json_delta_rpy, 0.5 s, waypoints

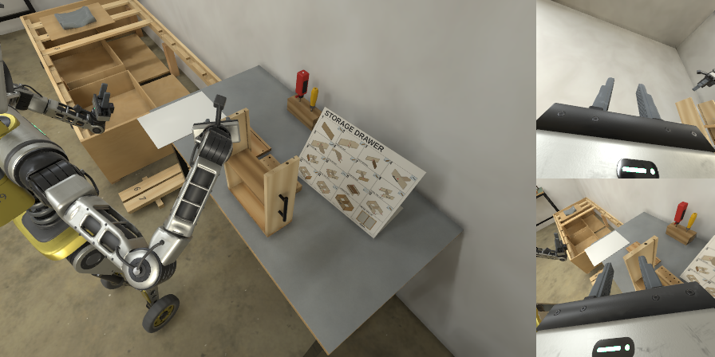R 431 -369 432, 62 64 -46, 72 -70 0, 45. L 420 276 248, 38 -38 85, -45 -87 -19, 40. Base. Camera 29 -857 1001, 47 37 -80, 61 -79 0

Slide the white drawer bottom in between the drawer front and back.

{"right": {"position": {"x": 0.0, "y": -0.1, "z": 0.0}}, "left": {"position": {"x": 12.7, "y": 1.4, "z": -99.3}, "rotation": {"roll": -31.4, "pitch": 23.5, "yaw": -7.5}}, "base": {"forward": 0.1, "left": 0.1, "turn_left": 0.0}}
